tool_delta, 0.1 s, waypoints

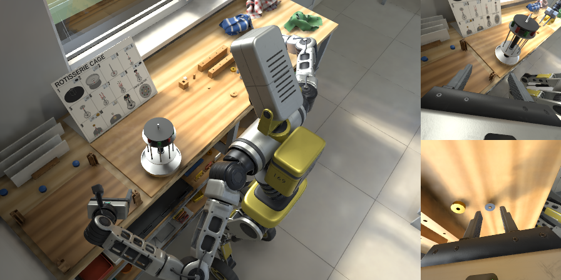R 249 1226 1307, -20 95 -24, 77 0 -64, 40. L -239 1024 508, -1 57 82, 100 0 0, 80. Base. Camera 1276, 5 81 58, 100 -7 0

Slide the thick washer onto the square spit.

R502500511500500499500 L500500500499500500500 B500500500
